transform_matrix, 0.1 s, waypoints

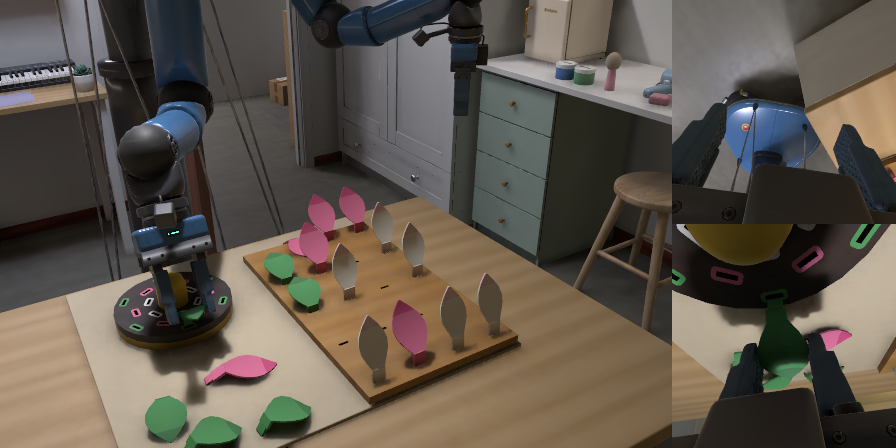R 225 -609 75, 29 -35 -89, 76 64 0, 41. L 571 22 191, 0 0 -100, 0 -100 0, 94. Base. Camera 581 -1303 581, -18 87 -45, 98 19 -3
right matrix: -0.573 0.765 0.294 0.225 0.681 0.644 -0.347 -0.609 -0.455 0.001 -0.891 0.075; gripper: 0.041
left matrix: 1.000 0.000 0.002 0.571 0.000 -1.000 0.002 0.022 0.002 -0.002 -1.000 0.191; gripper: 0.094
base: 0.000 0.000 0.000

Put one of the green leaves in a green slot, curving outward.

right matrix: -0.575 0.764 0.292 0.225 0.684 0.645 -0.341 -0.609 -0.449 0.004 -0.894 0.068; gripper: 0.037
left matrix: 1.000 0.000 0.002 0.571 0.000 -1.000 0.001 0.022 0.002 -0.001 -1.000 0.191
